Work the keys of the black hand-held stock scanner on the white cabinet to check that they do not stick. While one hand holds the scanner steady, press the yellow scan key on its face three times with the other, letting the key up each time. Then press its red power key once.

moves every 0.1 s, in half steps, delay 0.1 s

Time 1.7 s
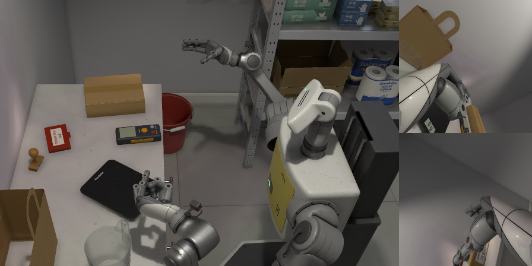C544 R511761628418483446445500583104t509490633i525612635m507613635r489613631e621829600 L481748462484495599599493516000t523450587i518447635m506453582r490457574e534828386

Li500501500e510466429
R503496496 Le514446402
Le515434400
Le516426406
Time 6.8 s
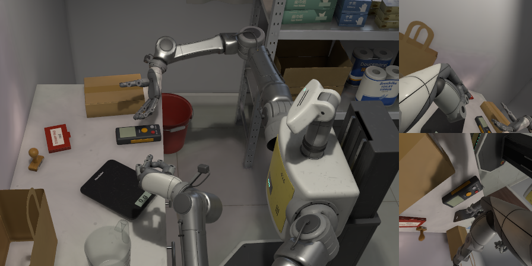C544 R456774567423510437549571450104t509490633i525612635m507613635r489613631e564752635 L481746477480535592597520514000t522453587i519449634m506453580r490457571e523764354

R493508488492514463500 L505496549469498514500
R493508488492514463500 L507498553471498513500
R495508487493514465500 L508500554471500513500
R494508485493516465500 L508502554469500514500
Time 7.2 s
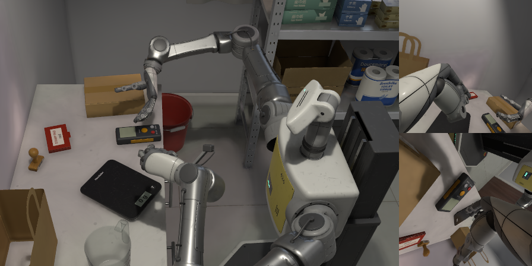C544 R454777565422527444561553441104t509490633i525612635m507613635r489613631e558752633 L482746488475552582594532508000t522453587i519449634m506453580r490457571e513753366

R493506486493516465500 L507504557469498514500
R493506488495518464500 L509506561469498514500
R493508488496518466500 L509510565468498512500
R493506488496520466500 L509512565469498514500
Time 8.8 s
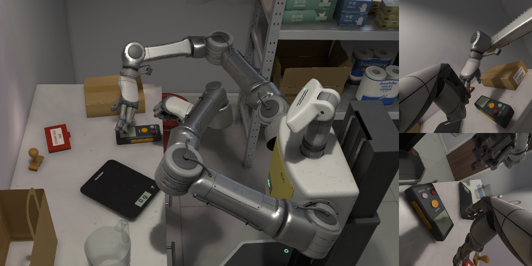C544 R447788558459589479532493406104t509490633i525612635m507613635r489613631e534753624 L484775549448582523578556473000t522453587i519449634m506453580r490457571e502725451

R496506493500516478500 L490550537e505532545
R497504495501512484500 L491540521498500501500e501530527
R500500496500506491500 L495524507
hold
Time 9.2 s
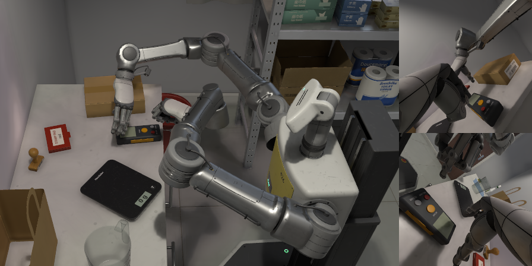C544 R447789557469593482522489403104t509490633i525612635m507613635r489613631e530753623 L482784555447583519577556471000t522453587i519449634m506453580r490457571e503731458

R504498498 L502498499
hold
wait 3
L503496496
hold
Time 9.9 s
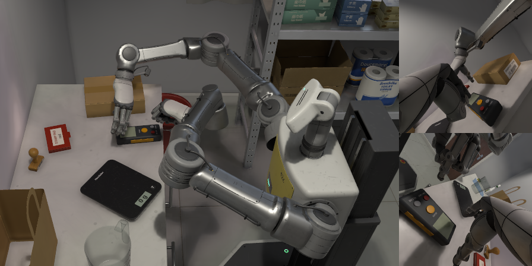C544 R447790557469593482522489403104t509490633i525612635m507613635r489613631e531753623 L482784555447583520577556471000t522453587i519449634m506453580r490457571e503731457

hold
L504498498
hold
R505512497t500503501i500497501m500497500r500497500 L500500500
R508540494502502499500t501507501i500493501m500493500r500493500 L496504500
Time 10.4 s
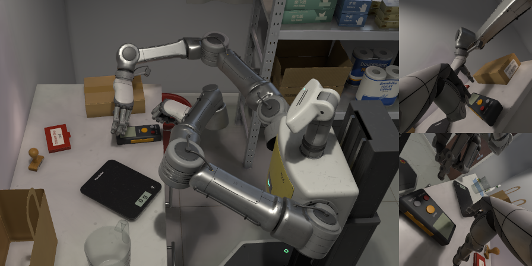C544 R447791557469593482522489403104t509490633i525612635m507612635r489612631e531754623 L482784555447583520577556471000t522453587i519449634m506453580r490457571e503731457

R508556494t502510500i500490500m500490500r500490500 L489512501
R506554495t502510500i500490500m500489500r500489500 L484516504500502500500
R505542497t502509499i500491499m500489500r500489500 L480518506e499510503
R504528498t501509500i500491500m500489500r500489500 L478518505e505496509
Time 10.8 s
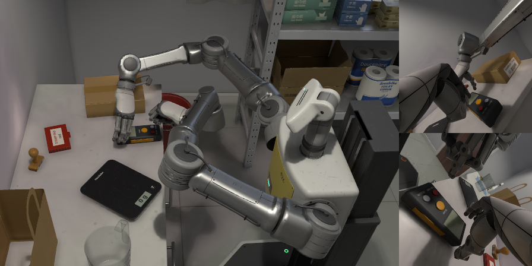C544 R448802556469594483521489403080t511503634i525599636m506599635r489599631e532758623 L478787556448583520577556470000t522453587i519449634m506453580r490457571e503733458

R502514499t502510500i500490500m500489500r500489500 L478516505e506494511
Rt502511500i500490500m500489500r500489500 L478514505e502502508
Rt501505500i500494500m500494500r500495500 L478514505
Rt500506500i500499500m500500499 L480512504501502502500
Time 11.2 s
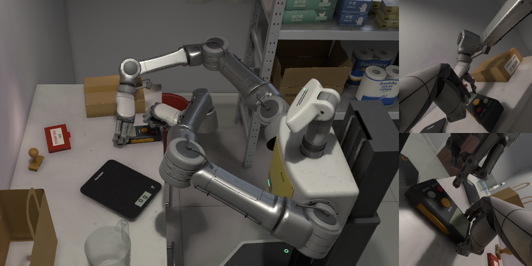C544 R448804556469594483522490403063t512510634i525589636m506589636r489586631e532759623 L473791558448583520577556471000t522453587i519449634m506453580r490457571e503732459

Rt501518499i499493500m500497499 L484510504
Rt502529496i499487499m500494499 L488506504
Rt501527496m500492499 L495502503
Rt502528495i499482498m500487498r500499500
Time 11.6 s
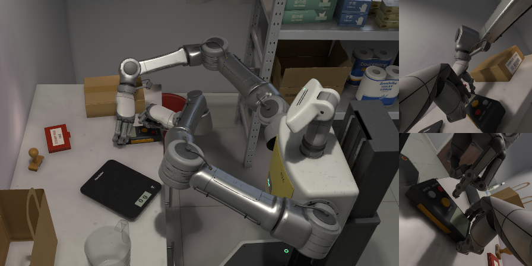C544 R448804556469594483522490403061t513514634i525590636m507591635r489587631e532759623 L470793559447582521577557470000t522453587i519449634m506453580r490457571e503734459

Rt502528495r500496500
Rt501528495
Rt501528495
Rt501528495 L499504498
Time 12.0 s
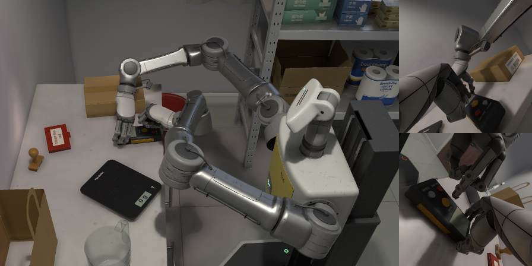C544 R448804556469594483521490403061t512513634i525590636m507590635r489583631e532759623 L470793559447582521577557470000t522453587i519449634m506453580r490457571e503734460

Rt501528495 L495516498500498500500
Rt501528495 L495526498
Rt501529495 L497530499500498500500
Rt501528495 L502524499
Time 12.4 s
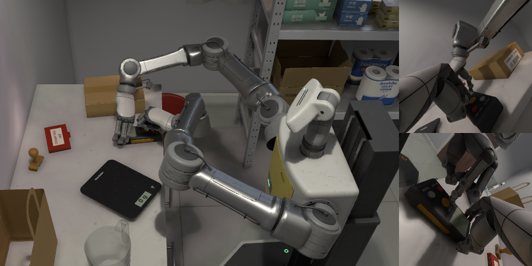C544 R448804556469594483521490403061t512513634i525590636m507590635r489583631e532759623 L469798559447582520577557471000t522453587i519449634m506453580r490457571e503737461

Rt501528495 L504516498
Rt501529495 L504502498i499500500
Rt501529495 L502486499
Rt501529495 L501478497
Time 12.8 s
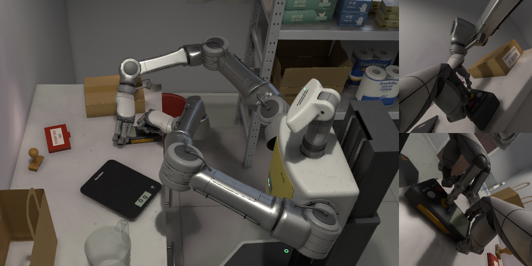C544 R448804556469594483521490403060t512513634i525590636m507590635r489583631e532759623 L469799559447582520577557471000t522453587i518448635m506453580r490457571e503737461

Rt501529495 L501478497
Rt501529495 L504492498
Rt501529495 L502512499
Rt501529495 L502524499
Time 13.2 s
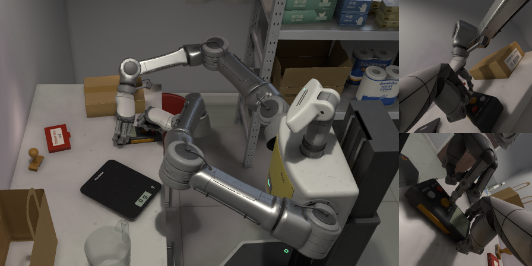C544 R448804556469594483521490403060t512513634i525590636m507590635r489583631e532759623 L469798559447582520577557471000t522453587i519448635m506453580r490457571e503737461

Rt501529495 L502518499
Rt501529495 L504502498
Rt501529495 L504486498i500501500
Rt501529495 L501478497
